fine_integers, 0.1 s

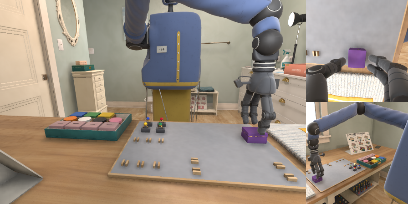R 662 328 833, 0 0 -100, -100 -3 0, 62, tips 0 -43 176, 15 41 178, -15 41 178. Base. Camera 1246 64 1059, -95 -16 -26, -15 99 -2
66156,32793,83305,-22486,21921,82,6168,0,-4289,17632,1517,4134,17790,-1517,4123,17801,0,0,0

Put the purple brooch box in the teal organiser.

66163,32790,81773,-22479,21917,91,6211,0,-4278,17636,1517,4105,17795,-1517,4088,17806,1,-3,2
